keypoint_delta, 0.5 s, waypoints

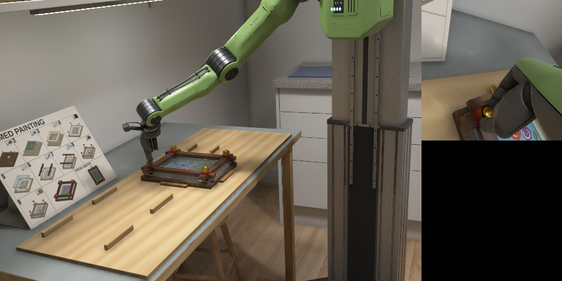R -253 567 1620, 4 100 2, -26 -1 97, 9, tips 15 30 124, 15 62 126, 6 45 62, -10 43 56. Base. Camera 648, -2 30 95, 100 7 0

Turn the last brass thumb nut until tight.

R489503478544494554495494536t499494499i500507499m500500503r500499502 B500500500
